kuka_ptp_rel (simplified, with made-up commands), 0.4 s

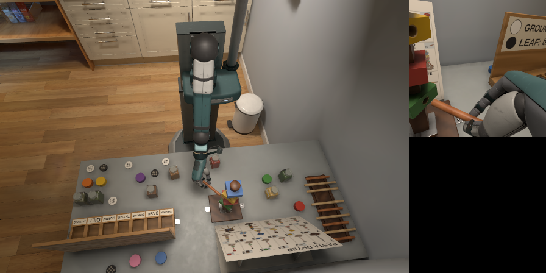R joints 8 31 130 -28 47, 578 -36 135, 36 40 -84, 72 -69 -2, 1, tips 16 35 124, 16 56 125, 7 45 63. Torso joints 696. Base. Camera 896 -115 1115, -50 9 -86, 11 99 3

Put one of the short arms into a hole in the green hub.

PTP_REL {A1 -0.92, A2 0.72, A3 -1.59, A4 1.60, A5 0.43}
GRIP(0.0)
